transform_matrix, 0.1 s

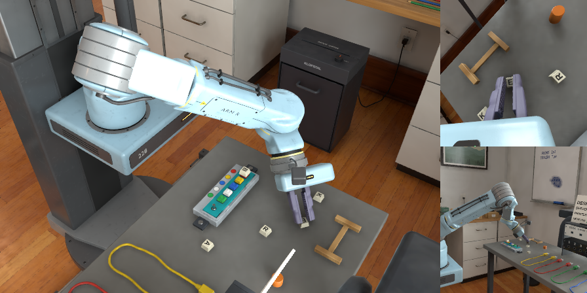R 633 -80 842, 56 -42 -71, -60 -80 -1, 13. Camera 819 -597 1529, -42 59 -69, 81 58 0
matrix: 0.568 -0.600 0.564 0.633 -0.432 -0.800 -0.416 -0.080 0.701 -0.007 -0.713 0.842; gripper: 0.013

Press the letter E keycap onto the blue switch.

matrix: 0.568 -0.599 0.564 0.633 -0.432 -0.800 -0.416 -0.080 0.701 -0.007 -0.713 0.842; gripper: 0.007
